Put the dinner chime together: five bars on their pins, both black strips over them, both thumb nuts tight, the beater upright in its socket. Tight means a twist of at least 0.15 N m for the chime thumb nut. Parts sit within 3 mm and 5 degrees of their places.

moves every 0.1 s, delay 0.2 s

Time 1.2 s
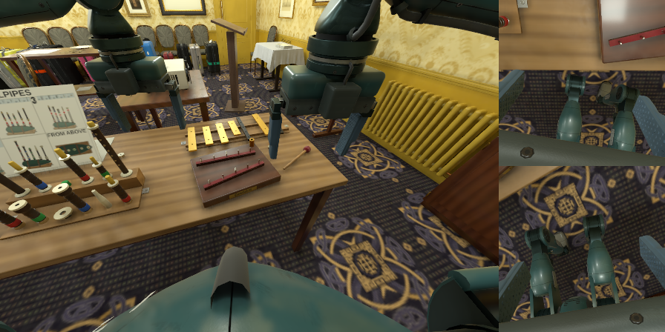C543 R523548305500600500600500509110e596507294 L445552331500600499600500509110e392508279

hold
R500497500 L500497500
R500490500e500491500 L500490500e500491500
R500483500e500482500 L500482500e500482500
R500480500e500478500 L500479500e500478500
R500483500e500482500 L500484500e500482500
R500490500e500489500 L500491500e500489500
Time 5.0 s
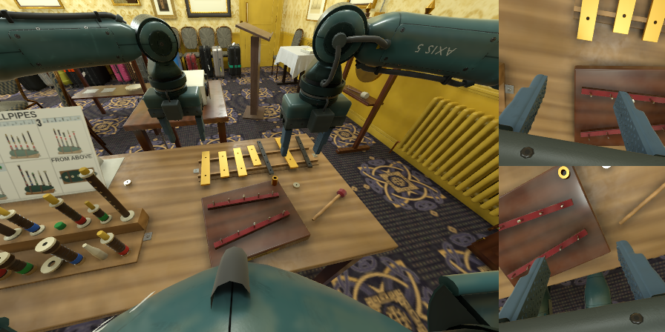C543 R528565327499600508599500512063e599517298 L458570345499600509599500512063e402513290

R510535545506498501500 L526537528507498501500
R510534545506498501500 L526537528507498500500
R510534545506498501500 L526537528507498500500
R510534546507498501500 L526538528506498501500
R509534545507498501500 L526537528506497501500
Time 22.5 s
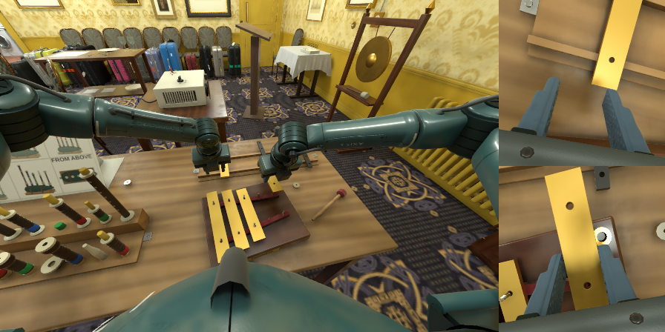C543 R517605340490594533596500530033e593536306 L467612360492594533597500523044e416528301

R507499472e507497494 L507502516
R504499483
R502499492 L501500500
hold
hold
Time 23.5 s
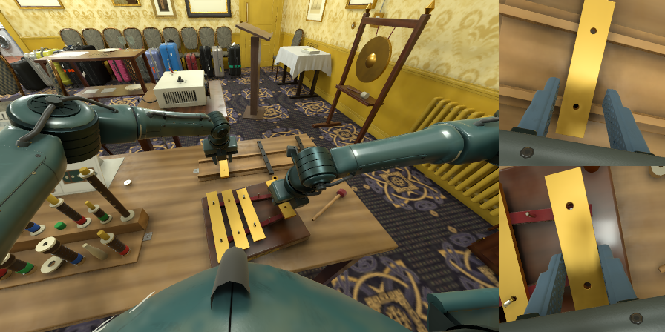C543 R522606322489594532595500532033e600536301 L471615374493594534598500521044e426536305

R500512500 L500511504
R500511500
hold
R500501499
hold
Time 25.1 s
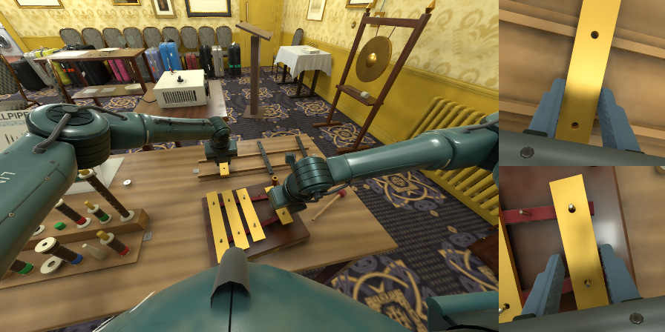C543 R521609322489594533595500532037e600539302 L470618377493594534598500519033e428540306

R522494541501505500500 L518474474501498500500
R526504548501505500500 L526487462500498500500
R527508550500505500500 L529494456500497500500
R528508550500506500500e501502499 L531500453500497500500e510486499
R527508550501506500500e498501502 L532501451500497500500e516487500
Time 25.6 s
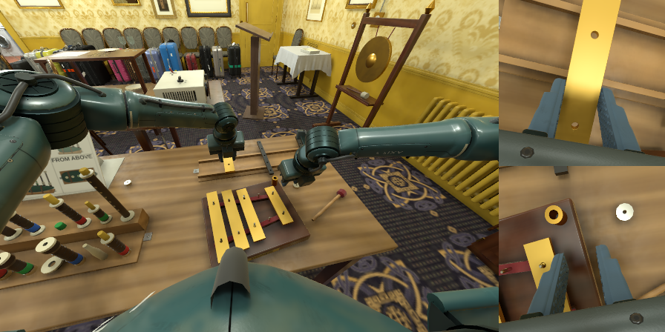C543 R531604340491593535597500525029e605536298 L479606365493594534598500522033e426528304

R527507550501505500500 L532501451500497501500e520488500
R527508550501505500500 L532500452500497500500e522493501
R527508550501506499500 L532500452500497500500e525493500
R527508550501506499500 L532500452499497500500e528495500
R526507549501506500500 L530500454499497500500e530496499
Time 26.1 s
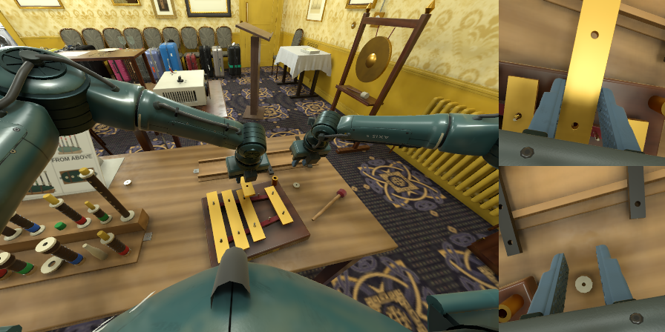C543 R545608367494593535599500515029e603538299 L495606340491594533596500528033e433523304

R526507548501505500500 L526500461500497500500
R522507542501505500500 L520500470
R517505533501504500500 L513500481500499500500
R511503521 L507500489
R504501509501501499500
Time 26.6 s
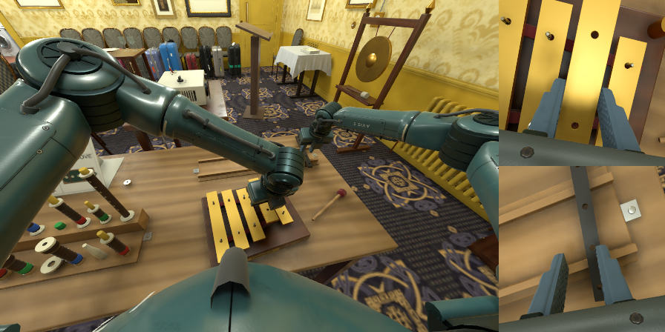C543 R558612391497593536600501506029e594542306 L509606320489594533595500532033e447521304

hold
R499499500
hold
hold
R499509504 L500506501501500500500
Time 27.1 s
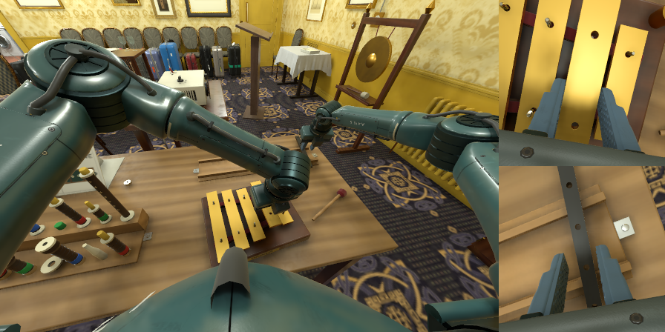C543 R560612395499593537600500504029e590544308 L510607318489594532595500532033e449521304

R499518508 L500512502502500500500
R499522510 L500515502
R499517508 L500513500
R499510504 L499512500501500500500
R501503501500500500471 L499512500501500500510
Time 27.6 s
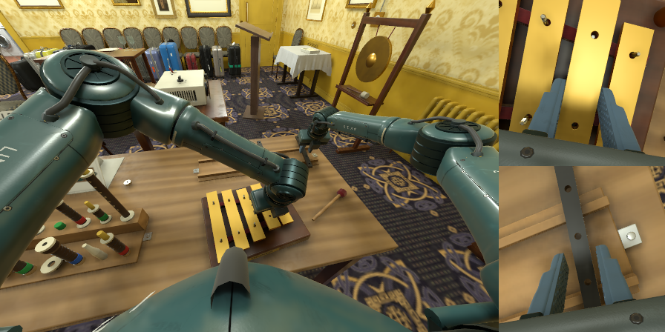C543 R559619398499593537600500504029e586548309 L510611319489594533595500532033e450523304

L500507500500500500504
L500502501500500500500
L500500500
hold
hold
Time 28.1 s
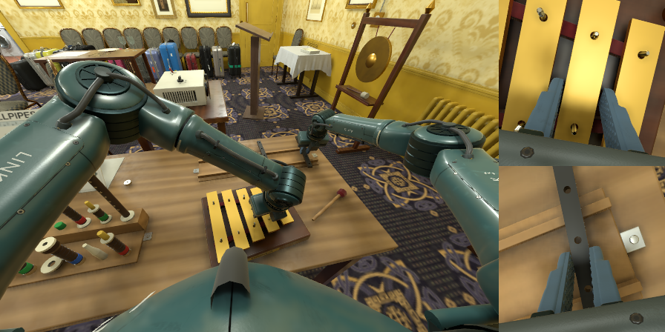C543 R559620398498593537600500504017e585550310 L510615319489593534595500532037e451526305

R500498500 L500498500
R500488500 L500487500e498489498
R499475500500501500500 L498475499500502500522e492482497
R495466497500503500500 L492468497500508500500e481477496
R490466492500506500500 L482469494499516500500e468476495
R479476481500512500500 L469475490498529500500e448479493
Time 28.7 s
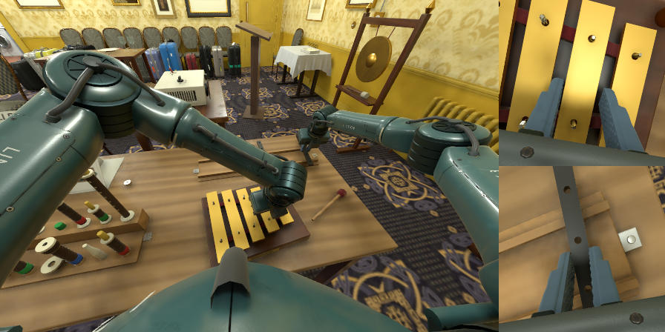C543 R559616398499593537600500504016e586547310 L509610319489593534595499531039e449523304

R468486471501518501500 L458481485498540500500e431482488
R461494465501522501500 L452486482498545501500e423488481
R460497463500524501500 L451488481498546501500e422492472
R461500464499523500500 L452490482498545502500
R462499466500522500500 L454489483498542502500
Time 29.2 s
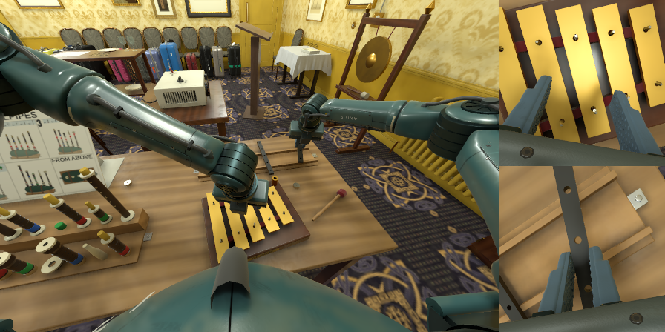C543 R549605389506593537599500484016e588538309 L495599314506594533599499485059e421513298

R464499467500521501500 L455490483498540503500
R465499467500521501500 L456490483498540503500
R465500467500520501500 L456490483499540503500e449522454
R464500466500521500500 L455490483499541503500e455532455
R463500465500522500500 L455491483499539503500e464532457
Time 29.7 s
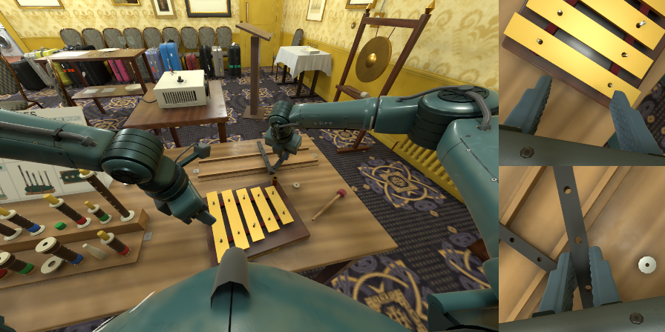C543 R530605371520593532585500447016e578535313 L471593304524595518561500421059e386515278

R460499463500523501500 L461492486499533503500
R459500461500524501500 L470494490500525502500
R458500461500524501500e458501503 L484497495500514502500
R459500462500523500500
R465499466500521500500
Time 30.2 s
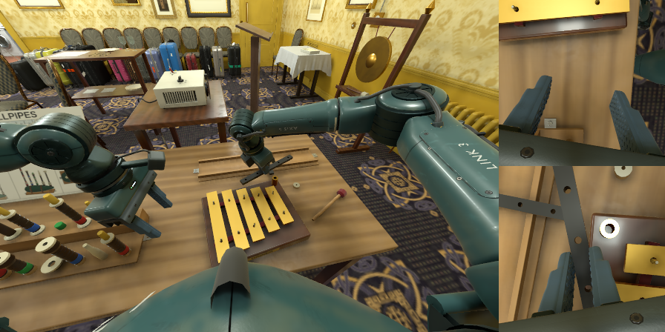C543 R509604350531593521555500416016e561535316 L449588295527596500497500400059e370527257

R471500472499517501500
R480500481500512501500
R488500489500507500500
R495500495500503500500
hold
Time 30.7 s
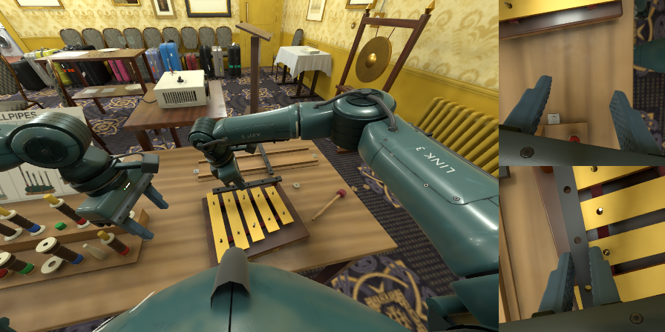C543 R492604334536593509524500403016e544537315 L448588295526597498493500400059e370528257

hold
R500500499
R499502494
R498504489
R497505487
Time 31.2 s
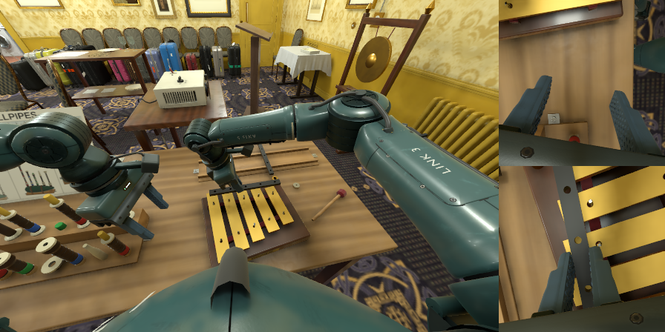C543 R491604333536593508521500402016e543538315 L448588295526597498493500400059e370528257

R497505489
R498506493
R499507498
R500507500
R500506500
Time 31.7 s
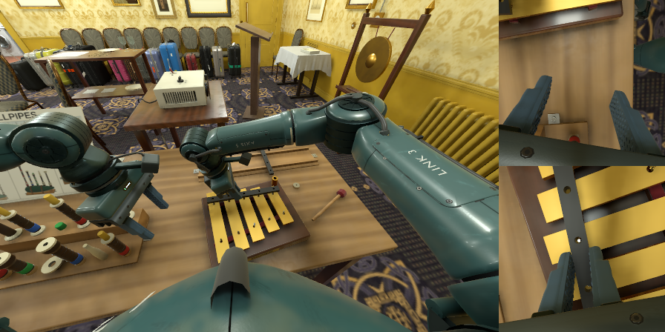C543 R490607328536593508522500402016e542539315 L448588295526597498493500400059e370528257

R500504500
hold
hold
hold
R500504500
R500507500500500500510
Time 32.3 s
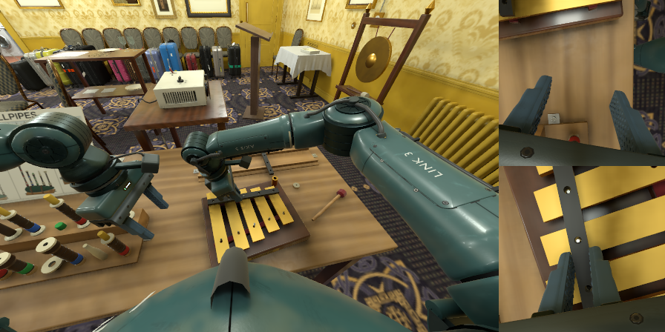C543 R490609328537593508521500402016e542540315 L448588295526597498493500400059e370528257

R500506500500500500508
R500502500
hold
R500498500
R500488500
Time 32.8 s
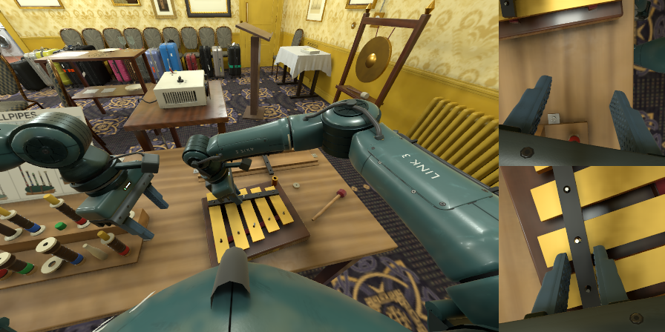C543 R490611328536593508521500402024e541541315 L448588295526597498493500400059e370528257

R501477502500498500500
R504473509500493500500
R509476519499486501500
R515488533499477502500
R519501543498469503500
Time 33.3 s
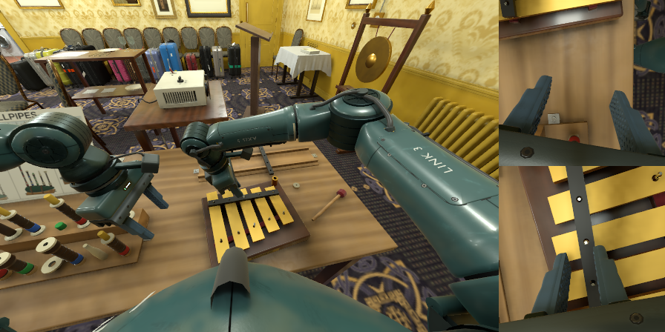C543 R491603330536593510528500404024e543537315 L448588295526597498493500400059e370528257

R521509548498464503500
R521511549498463503500
R522511549497463502500
R522512548496463502500
R522512547496462502500
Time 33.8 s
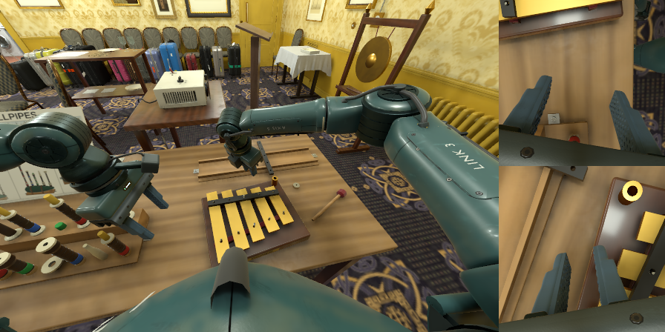C543 R500604353520595523576500435024e557536316 L448588295526597498493500400059e370528257

R522511546496462501500
R521511545496463500500
R520510543497465500500
R516509534497471500500
R512506524498479499500
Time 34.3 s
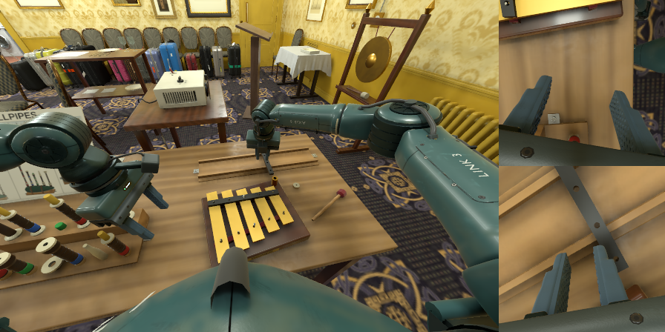C543 R511610377501597523600500495024e566542315 L448588295526597498493500400059e370528257

R505503513499489499500
hold
R500500500500499500500
hold
hold
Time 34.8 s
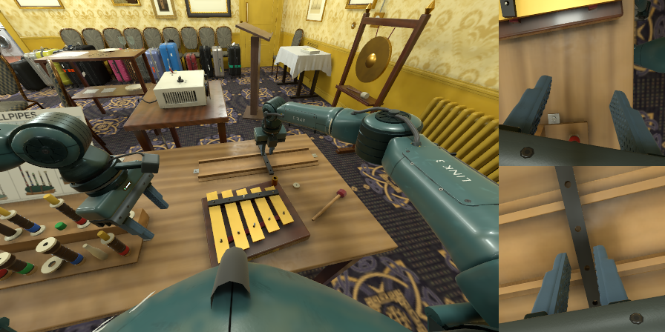C543 R515612386496598520598500520024e562546316 L448588295526597498493500400059e370528257

hold
hold
R499510503
R499519505501501500500
R498523505
R499519504500500500475
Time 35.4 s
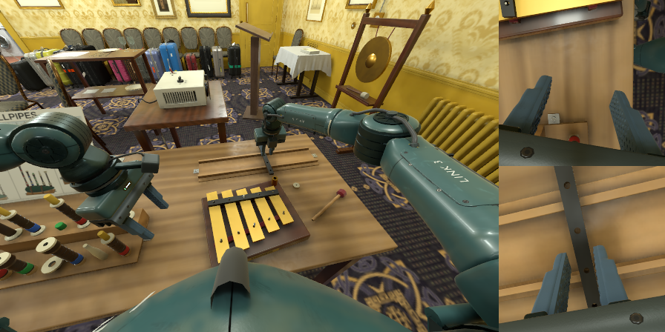C543 R515615387496598520598500520024e561547316 L448588295526597498493500400059e370528257

R499511502
hold
R500500500
R500498500
R500488500
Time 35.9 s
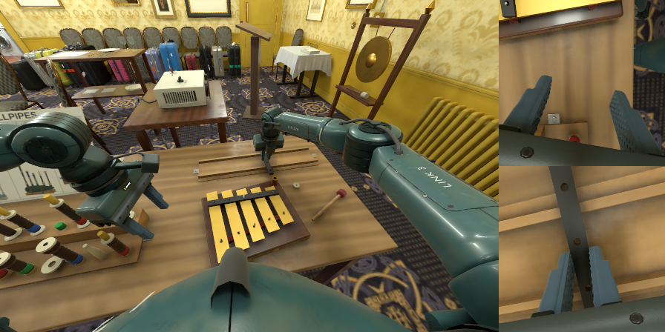C543 R515621388496598520598500520017e557552316 L448588295526597498493500400059e370528257

R500475499500501500500
R499467496501503500500
R497466488500506500500
R493475474500513500500
R489485459500519501500
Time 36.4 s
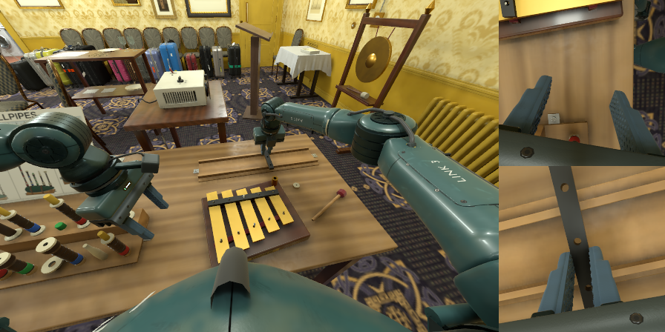C543 R514611387497598521599500517016e560547316 L448588295526597498493500400059e370528257

R488494449500524501500
R487497446499526501500
R486500445499526500500
R486500446499526500500
R486500444500527500500e497492500
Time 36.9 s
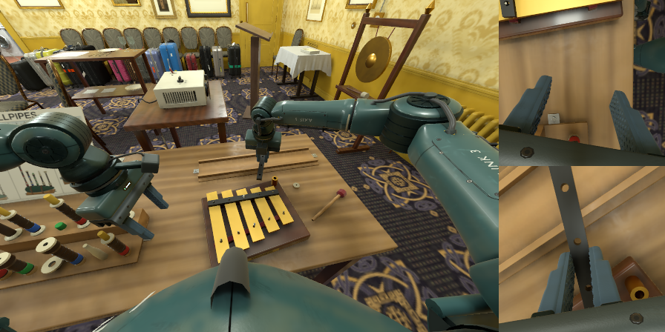C543 R510605367503598521599500484016e570539315 L448588295526597498493500400059e370528257

R486499444500527501500e493493501
R486499444499526501500e491494501
R486500445499526501500
R486500444499527500500
R486499446499526500500
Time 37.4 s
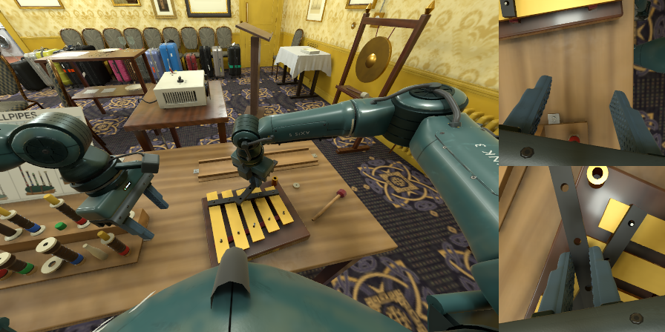C543 R503605338512598517581500441016e568535315 L448588295526597498493500400059e370528257

R487500451499523500500
R490500461500519501500
R493500473500514501500
R496500483500509500500
R498500492
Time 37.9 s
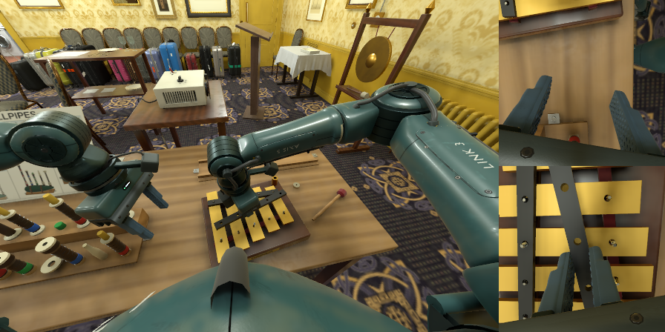C543 R497604311518598510548500412016e560535316 L448588295526597498493500400059e370528257

R499500497
hold
hold
R502501496 L492491507500496500476
R504503491500500501500 L484482514500492501500
R505504489 L476472522500488503500
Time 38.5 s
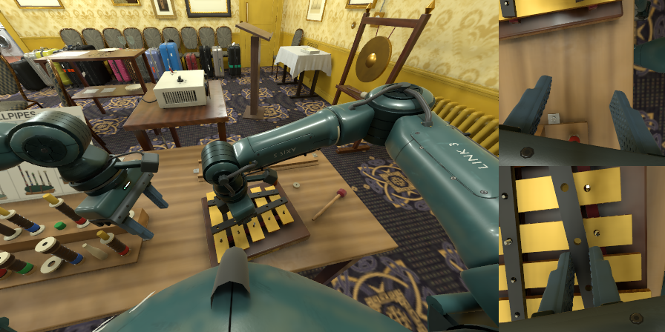C543 R496604308519598509543500410016e558535316 L448588295526597498493500400059e370528257

R504505490 L472467525500485504500
R503508494 L469464528499483503500
R501511497 L468464529499482503500e502488498
R500513500 L468467530499482504500
R500512500500500500510 L467471530499482504500
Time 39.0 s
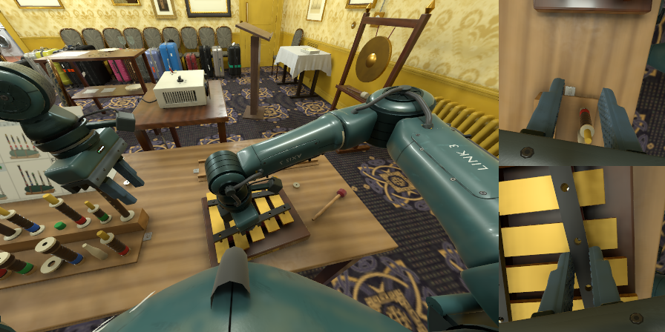C543 R498607303518598509543500410016e559537316 L435574306521598503515500401035e369525253

R500508500500500500508 L466478530499482504500
L465485531499481504500
L465494531499481504500
R500498500 L465503530498481503500e506495510
R500488501 L466512530498482503500
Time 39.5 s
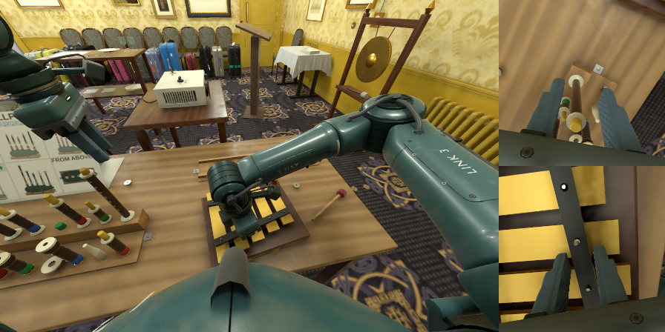C543 R498612303518598509543500410024e558539316 L418560321513599507546500411035e371521256

R501476502500499500511 L466520531498482503500
R507471509500494501500 L467529530498482503500
R514474517499487502500 L468535528498482503500
R523487526498478502500 L470538527498483503500
R529499532497471502500 L471540526498484502500e510508523
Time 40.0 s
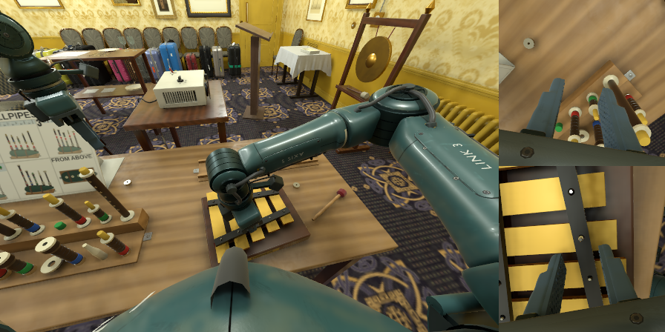C543 R499604305517598510546501411035e561535316 L400567337506600505573499431035e374520263

R533507536497469502500 L472542526497484502500
R533508537497468502500 L473542525498485502500
R533508536497468502500 L477546521498488501500
R533507536496467502500 L482550516499491501500
R533507536496468501500 L491552509499494501500
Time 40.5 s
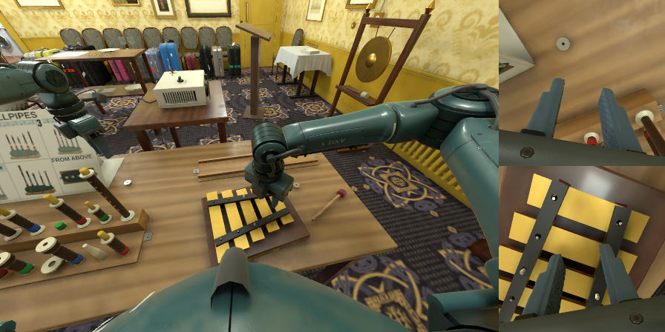C543 R512602319509599511578500438035e583535311 L386586349501600502588500453035e380526275

R534508536496467500500 L497552504e507520510
R534508535496467499500 L500543501
R534508534496468499500 L500531501
R533510533496469499500 L501516500
R530514531496471499500 L501506500
